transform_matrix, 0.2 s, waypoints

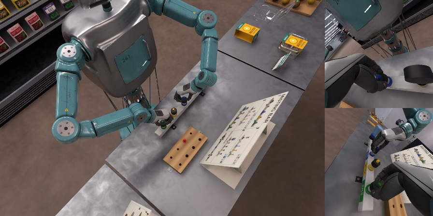R 389 -118 91, 0 -1 -100, 47 88 -1, 25, tips 15 26 124, 21 67 125, 4 65 125. L 388 62 91, 0 0 -100, 81 58 0, 24, tips 16 -26 124, 21 -65 126, 4 -66 125. Base. Camera 775 -449 1049, -39 35 -85, 76 64 -9
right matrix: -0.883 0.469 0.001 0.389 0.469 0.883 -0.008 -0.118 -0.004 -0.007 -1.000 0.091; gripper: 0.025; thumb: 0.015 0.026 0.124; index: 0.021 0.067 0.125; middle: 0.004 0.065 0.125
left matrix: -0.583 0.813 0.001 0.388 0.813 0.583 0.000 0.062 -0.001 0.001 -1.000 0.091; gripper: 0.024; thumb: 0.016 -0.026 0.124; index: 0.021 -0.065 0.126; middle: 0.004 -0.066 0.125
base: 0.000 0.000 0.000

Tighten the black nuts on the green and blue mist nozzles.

right matrix: -0.636 0.771 0.002 0.390 0.771 0.636 -0.006 -0.117 -0.006 -0.002 -1.000 0.091; gripper: 0.010; thumb: 0.017 0.037 0.122; index: 0.021 0.062 0.124; middle: 0.004 0.063 0.124
left matrix: -0.226 0.974 0.008 0.389 0.974 0.226 0.004 0.062 0.003 0.009 -1.000 0.091; gripper: 0.009; thumb: 0.014 -0.037 0.121; index: 0.021 -0.057 0.124; middle: 0.004 -0.063 0.124
